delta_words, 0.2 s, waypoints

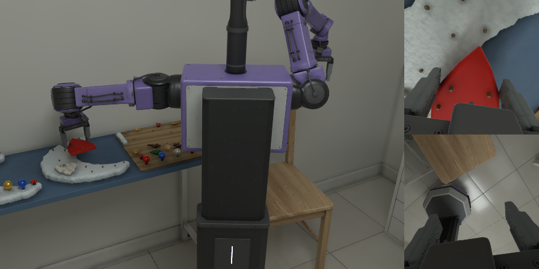R 464 584 1698, 0 100 0, 100 0 -2, 94. L -517 844 1609, 1 100 0, 81 -1 59, 87. Base. Camera 927, 0 45 89, 100 -1 0

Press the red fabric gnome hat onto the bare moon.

R right 0 L left 60 down 7 near 35 cw 9 close 10
